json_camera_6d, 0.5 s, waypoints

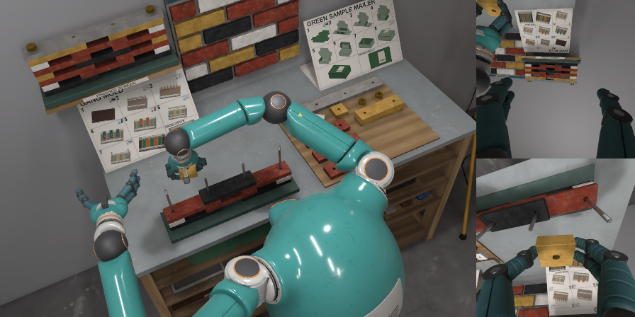R -161 40 1542, 2 35 93, -97 24 -7, 49, tips 0 -33 145, 12 33 147, -12 33 146. L -339 69 1254, -25 -53 81, -95 28 -11, 126, tips 0 75 145, 12 -74 147, -12 -74 147. Base. Camera 1421, -10 -65 -76
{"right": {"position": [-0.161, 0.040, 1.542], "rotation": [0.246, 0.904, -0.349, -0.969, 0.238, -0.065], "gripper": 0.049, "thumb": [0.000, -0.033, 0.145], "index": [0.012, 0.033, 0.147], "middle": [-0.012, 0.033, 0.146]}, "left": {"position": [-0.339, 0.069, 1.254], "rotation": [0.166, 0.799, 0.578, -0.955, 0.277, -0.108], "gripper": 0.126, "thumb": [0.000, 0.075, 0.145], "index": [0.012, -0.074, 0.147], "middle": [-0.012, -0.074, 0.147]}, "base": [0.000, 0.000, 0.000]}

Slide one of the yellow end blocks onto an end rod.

{"right": {"position": [-0.232, 0.087, 1.510], "rotation": [0.398, 0.857, -0.327, -0.917, 0.354, -0.187], "gripper": 0.034, "thumb": [0.000, 0.002, 0.130], "index": [0.012, 0.004, 0.138], "middle": [-0.012, 0.004, 0.137]}, "left": {"position": [-0.338, 0.069, 1.254], "rotation": [0.166, 0.799, 0.578, -0.955, 0.276, -0.108], "gripper": 0.126, "thumb": [0.000, 0.075, 0.145], "index": [0.012, -0.074, 0.147], "middle": [-0.012, -0.074, 0.147]}, "base": [0.000, 0.000, 0.000]}
